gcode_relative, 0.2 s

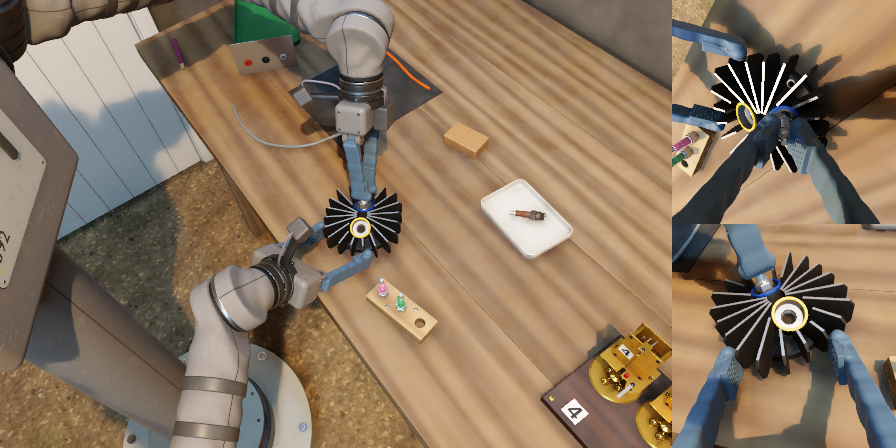R 442 84 28, 53 62 -58, 76 -65 0, 79. L 492 164 66, -8 -36 -93, 42 83 -36, 8. Camera 498 -369 768, -7 56 -83, 99 -6 -12

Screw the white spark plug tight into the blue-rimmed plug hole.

T1 G91 G1 X0.0 Y0.0 Z0.0 A0.0 B0.0 C0.0 S69.7
T2 G91 G1 X0.2 Y-0.3 Z0.0 A-0.7 B-8.8 C-22.2 S0.0
